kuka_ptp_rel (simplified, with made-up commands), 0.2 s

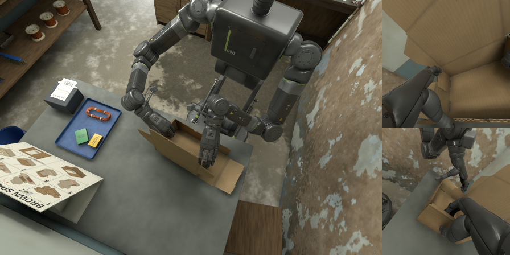R joints 44 37 -39 90 93 -75 -59, 463 -120 49, 2 23 -97, 1 97 23, 13, tips 15 32 123, 23 59 124, 6 60 123, -10 43 55, -22 41 52. L joints 36 10 -50 115 -10 -113 63, 447 61 64, 11 4 -99, -93 -35 -12, 96, tips 15 34 108, 21 -127 109, 4 -127 110, -12 -128 108, -29 -121 88. Torso joints 274. Base. Camera 724 131 900, -37 -19 -91, -53 85 4

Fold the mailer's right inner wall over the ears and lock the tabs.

R: PTP_REL {A1 0.00, A2 0.12, A3 0.06, A4 0.28, A5 0.03, A6 -0.03, A7 0.19}
R: GRIP(0.6)
R: SET_thumb({thumb_x 1.0, thumb_y 7.3, thumb_z -5.1})
R: SET_index({index_x -1.0, index_y -3.9, index_z -2.2})
R: SET_middle({middle_x 0.0, middle_y -3.6, middle_z -2.2})
L: PTP_REL {A1 -0.05, A2 0.03, A3 -0.03, A4 0.13, A5 -0.05, A6 -0.06, A7 0.02}
